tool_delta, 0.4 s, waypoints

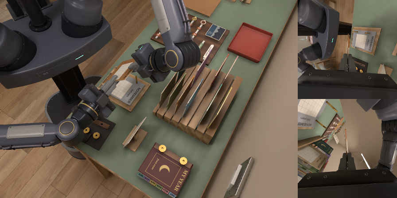R -119 665 447, 54 0 84, -60 -71 38, 2. L -55 621 464, -60 71 37, 60 71 -38, 2. Base. Camera 1654, -1 87 49, 100 1 0

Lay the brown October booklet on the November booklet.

R501500500500500500498 L500500499499500500516 B500500500
